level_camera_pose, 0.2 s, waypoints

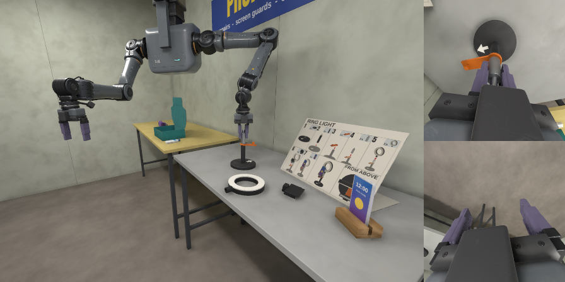R -586 175 804, 0 100 0, -97 0 26, 94. L 165 244 1025, 1 100 0, -100 1 2, 24. Base. Camera 417, -1 25 97, 100 3 0
R353544451500600500403500526094 L541561506501600500400501502024 B500500500

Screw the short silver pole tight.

L541561506501600500401501515000
